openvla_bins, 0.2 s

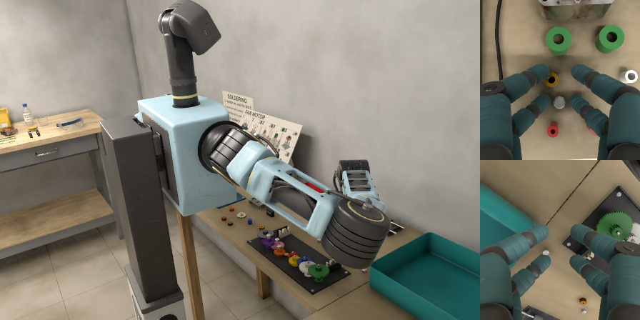R 287 237 1029, 8 93 36, -95 -4 32, 20, tips 19 -19 131, 19 18 131, -19 18 131, -19 -18 131. L -230 82 1787, 55 64 54, 49 28 -83, 21, tips 19 18 131, 19 -18 131, -19 -18 131, -19 18 131. Base. Camera 727, -8 -93 -36

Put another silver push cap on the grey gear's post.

128 128 128 128 128 128 46 128 128 128 128 128 128 128 128 128 128 128 128 128 128 128 128 128 128 28 128 125 128 128 132 128 128 132 128 128 124 128 128 128 128
